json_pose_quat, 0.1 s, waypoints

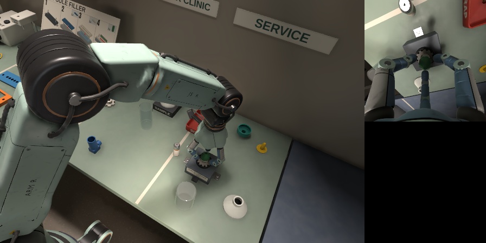R 446 -168 905, 0 0 -100, 75 -66 0, 40, tips 0 -28 146, 24 14 146, -25 14 146. Base. Camera 40 -324 1526, 56 36 -75, 61 -79 8
{"arm": {"position": [0.446, -0.168, 0.905], "rotation": [0.001, 0.911, 0.412, 0.001], "gripper": 0.040, "thumb": [0.000, -0.028, 0.146], "index": [0.024, 0.014, 0.146], "middle": [-0.025, 0.014, 0.146]}, "base": [0.000, 0.000, 0.000]}

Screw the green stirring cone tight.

{"arm": {"position": [0.446, -0.168, 0.906], "rotation": [0.001, 0.657, 0.754, 0.002], "middle": [-0.025, 0.013, 0.147]}, "base": [0.000, 0.000, 0.001]}
